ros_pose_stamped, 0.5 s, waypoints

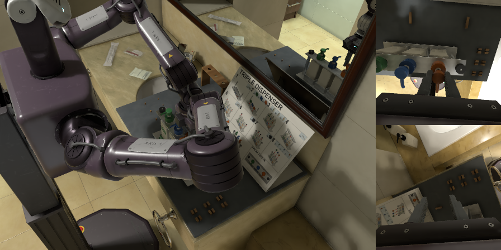R 439 -273 229, 24 -20 -95, -90 31 -29, 46. L 416 -74 216, 0 0 -100, -1 -100 0, 24. Base. Camera 31 -716 1080, 35 58 -73, 87 -50 1
right_pose: {position: {x: 0.4392, y: -0.2731, z: 0.2293}, orientation: {x: -0.566, y: 0.810, z: -0.150, w: 0.042}}
right_gripper: {position: 0.0456}
left_pose: {position: {x: 0.4157, y: -0.0737, z: 0.2163}, orientation: {x: 1.000, y: -0.006, z: 0.000, w: 0.002}}
left_gripper: {position: 0.0241}
base: {forward: 0.0000, left: 0.0000, turn_left: 0.000}

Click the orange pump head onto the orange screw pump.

right_pose: {position: {x: 0.4395, y: -0.2727, z: 0.2292}, orientation: {x: -0.565, y: 0.810, z: -0.151, w: 0.041}}
left_pose: {position: {x: 0.4155, y: -0.0733, z: 0.2080}, orientation: {x: 1.000, y: 0.001, z: 0.002, w: 0.003}}
left_gripper: {position: 0.0000}
base: {forward: -0.0002, left: -0.0003, turn_left: 0.000}
